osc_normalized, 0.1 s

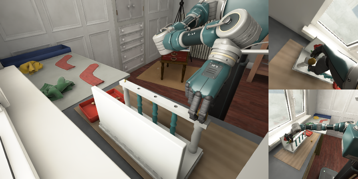R 623 65 207, -1 -1 -100, 99 -13 -1, 30, tips 14 24 124, 24 69 125, 6 69 125, -10 41 59, -22 40 54. Base. Camera 952 133 484, -59 -59 -55, -68 73 -5

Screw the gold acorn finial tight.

[-0.001, -0.005, 0.000, 0.005, 0.000, 0.336, 0.37, 0.007, -0.003, 0.000, 0.000, 0.000, 0.000, 0.000, 0.000, 0.000, 0.001, -0.001, 0.012, 0.001, -0.006, 0.017, 0.000, 0.000, 0.000]
